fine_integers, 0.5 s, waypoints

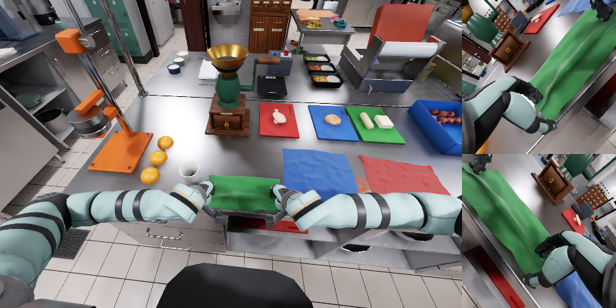R 369 -108 876, 0 0 -100, 98 19 0, 44, tips 13 11 105, 18 68 105, 3 68 105. L 361 109 877, -1 -1 -100, -100 8 1, 44, tips 13 -11 105, 17 -68 105, 3 -67 105. Base. Head 6 46. Camera 109 8 1423, 64 7 -77, 10 -100 -1
36941,-10773,87564,-19956,-24244,-29,4436,1285,1071,10469,1763,6753,10539,318,6781,10486,36116,10895,87672,21206,-23030,35,4395,1260,-1080,10473,1748,-6755,10522,325,-6715,10466,0,0,0,982,7994

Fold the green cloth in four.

40781,-10817,88139,-19956,-24248,-31,4437,1289,1082,10471,1732,6764,10512,322,6783,10483,39907,10781,88149,21209,-23030,38,4386,1254,-1093,10475,1743,-6749,10524,325,-6813,10564,2,-7,-1,1002,7989
